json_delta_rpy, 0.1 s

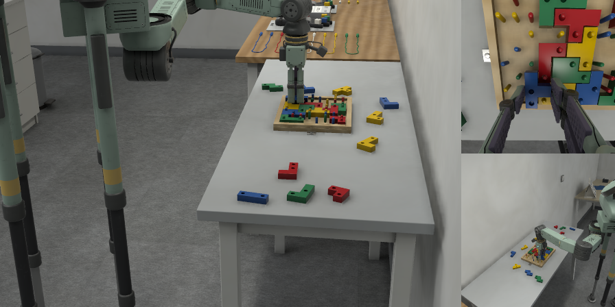R 652 83 51, 1 -1 -100, -39 -92 0, 42. Base. Camera 44 -1704 662, 21 90 -39, 97 -23 -2

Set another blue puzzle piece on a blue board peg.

{"arm": {"position": {"x": 0.0, "y": 0.1, "z": -1.2}, "grip": 0.30}}
